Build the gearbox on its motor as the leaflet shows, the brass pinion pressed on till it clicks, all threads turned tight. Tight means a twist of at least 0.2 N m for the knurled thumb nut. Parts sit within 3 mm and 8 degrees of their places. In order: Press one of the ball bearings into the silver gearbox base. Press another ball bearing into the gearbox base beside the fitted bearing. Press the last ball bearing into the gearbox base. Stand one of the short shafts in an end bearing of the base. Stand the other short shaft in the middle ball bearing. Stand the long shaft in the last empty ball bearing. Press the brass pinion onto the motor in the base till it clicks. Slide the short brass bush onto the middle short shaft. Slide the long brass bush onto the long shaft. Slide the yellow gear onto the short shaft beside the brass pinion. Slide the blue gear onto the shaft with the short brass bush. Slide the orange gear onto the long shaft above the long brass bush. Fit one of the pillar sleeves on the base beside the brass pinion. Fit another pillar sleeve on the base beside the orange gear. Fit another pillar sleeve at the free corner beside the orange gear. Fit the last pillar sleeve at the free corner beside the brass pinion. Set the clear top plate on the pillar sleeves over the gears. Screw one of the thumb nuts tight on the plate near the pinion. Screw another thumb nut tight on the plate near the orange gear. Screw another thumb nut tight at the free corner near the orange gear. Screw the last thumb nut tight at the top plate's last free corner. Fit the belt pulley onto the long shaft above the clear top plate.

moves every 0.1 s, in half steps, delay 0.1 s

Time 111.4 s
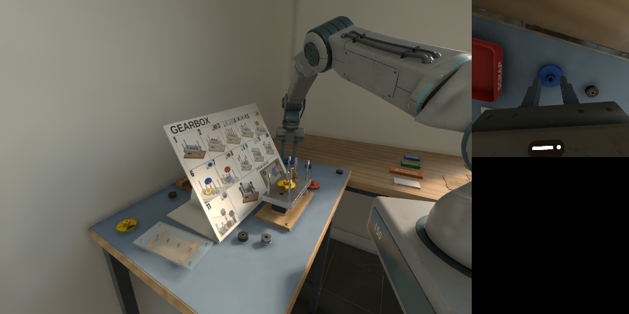C522 R552588469500600500597500476034e553486392

R500510500
R500506500
hold
hold
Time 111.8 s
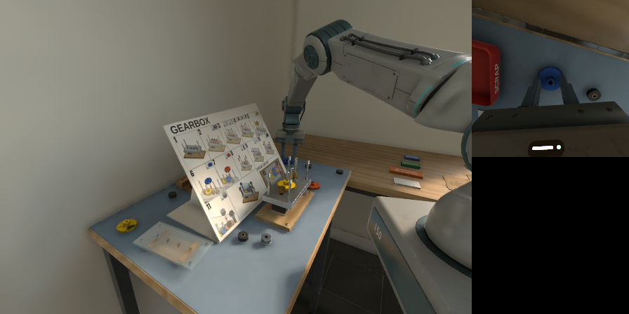C522 R553590469500600500597500476034e553487393

R500500500500500500466
hold
hold
hold
R498496499
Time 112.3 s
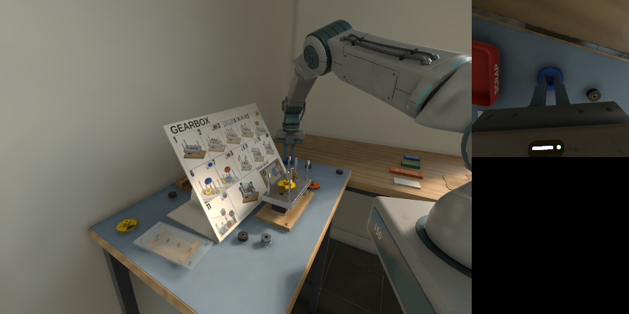C522 R553590469500600500597500476014e553487393

R498480496
R498458489500502500500
R493436470500506500500
R489422448500510500500
